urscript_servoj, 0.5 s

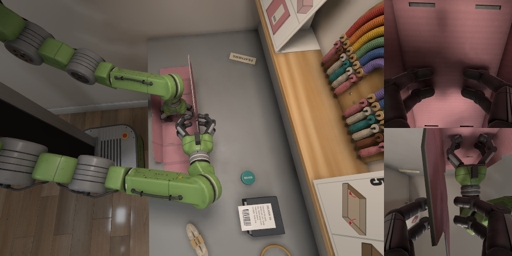R joints 16 34 17 49 122 -134 -125, 624 -111 197, 4 94 -33, -100 5 0, 19, tips 18 -18 130, 18 17 130, -18 17 130, -18 -18 130. L joints -23 19 37 41 40 -118 -119, 559 -10 1, 0 0 -100, 100 -4 1, 45, tips 18 31 131, 18 -31 131, -18 -30 131, -18 31 131. Torso joints 653. Base. Camera 595 -368 799, 3 35 -94, 99 -14 -2
servoj([0.2732, 0.5893, 0.3050, 0.8525, 2.1314, -2.3330, -2.1818]) # right
rq_move(217) # right
set_thumb([0.018, -0.018, 0.130]) # right
set_index([0.018, 0.017, 0.130]) # right
set_middle([-0.018, 0.017, 0.130]) # right
set_ring([-0.018, -0.018, 0.130]) # right
servoj([-0.4093, 0.3274, 0.6382, 0.7159, 0.6966, -2.0644, -2.0739]) # left
rq_move(163) # left
set_thumb([0.018, 0.031, 0.131]) # left
set_index([0.018, -0.031, 0.131]) # left
set_middle([-0.018, -0.030, 0.131]) # left
set_ring([-0.018, 0.031, 0.131]) # left
set_torso([0.653])
set_base([0.000, 0.000, 0.0000])

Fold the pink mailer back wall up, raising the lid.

servoj([0.2696, 0.6382, 0.2737, 0.8087, 2.1152, -2.3158, -2.2143]) # right
rq_move(255) # right
set_thumb([0.018, -0.003, 0.122]) # right
set_index([0.018, -0.004, 0.119]) # right
set_middle([-0.018, -0.005, 0.118]) # right
set_ring([-0.018, 0.003, 0.119]) # right
servoj([-0.4114, 0.3261, 0.6160, 0.7165, 0.6761, -2.0343, -2.0872]) # left
rq_move(159) # left
set_index([0.018, -0.032, 0.134]) # left
set_middle([-0.018, -0.035, 0.134]) # left
set_ring([-0.018, 0.035, 0.133]) # left
